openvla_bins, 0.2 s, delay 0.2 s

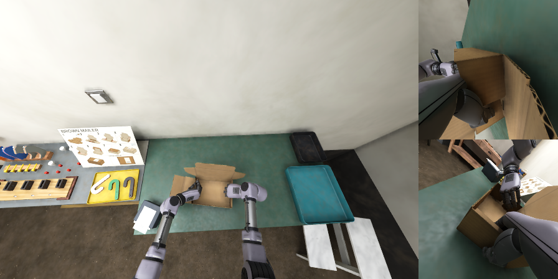R 139 345 874, 3 39 92, -99 -8 6, 4, tips 15 43 122, 22 61 123, 5 62 124, -12 62 120, -31 62 109. L -84 287 885, 13 -50 86, -96 -28 -2, 0, tips 15 -40 123, 21 -54 126, 5 -51 123, -11 -47 121, -28 -49 110. Base. Head 8 62. Camera 953, 0 -47 -88

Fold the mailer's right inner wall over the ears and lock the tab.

129 127 128 128 128 128 15 128 127 128 128 129 128 128 129 128 128 129 128 128 129 128 128 128 128 128 128 128 0 128 128 128 128 128 128 128 128 128 128 128 128 128 128 128 128 128 128 128 128
